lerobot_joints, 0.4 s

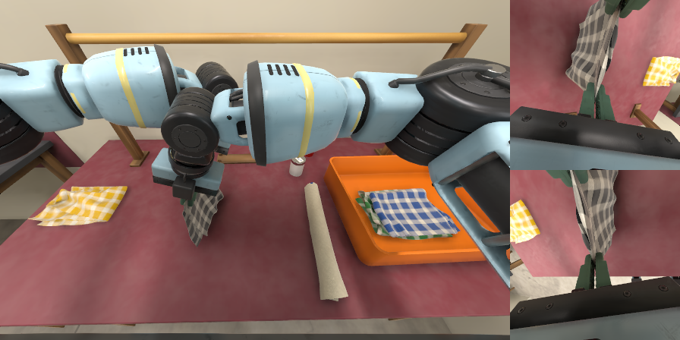R joints 131 1 -94 94 99 -66 96, 417 150 1000, 6 33 -94, -3 -94 -33, 5. L joints 133 19 -104 86 -80 102 61, 530 143 1000, -4 33 -94, 5 94 33, 5. Torso joints 405. Base. Head 0 45. Camera 196 0 1313, 71 0 -70, 0 -100 0
{"right_j1.pos": 130.7, "right_j2.pos": 0.7, "right_j3.pos": -94.1, "right_j4.pos": 94.1, "right_j5.pos": 98.9, "right_j6.pos": -66.1, "right_j7.pos": 95.8, "right_grip.pos": 4, "left_j1.pos": 133.4, "left_j2.pos": 19.4, "left_j3.pos": -103.8, "left_j4.pos": 85.7, "left_j5.pos": -80.1, "left_j6.pos": 101.9, "left_j7.pos": 60.8, "left_grip.pos": 4, "t1.pos": 405.3, "forward.pos": 0.0, "left.pos": 0.0, "turn_left.pos": 0.0, "pan.pos": 0.1, "tilt.pos": 44.8}

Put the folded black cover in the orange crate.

{"right_j1.pos": 128.1, "right_j2.pos": 9.0, "right_j3.pos": -98.1, "right_j4.pos": 104.1, "right_j5.pos": 94.3, "right_j6.pos": -60.8, "right_j7.pos": 97.3, "right_grip.pos": 2, "left_j1.pos": 129.4, "left_j2.pos": 11.7, "left_j3.pos": -104.9, "left_j4.pos": 81.4, "left_j5.pos": -81.8, "left_j6.pos": 99.8, "left_j7.pos": 64.6, "left_grip.pos": 0, "t1.pos": 404.2, "forward.pos": 0.1, "left.pos": 0.0, "turn_left.pos": 0.0, "pan.pos": 0.1, "tilt.pos": 44.8}
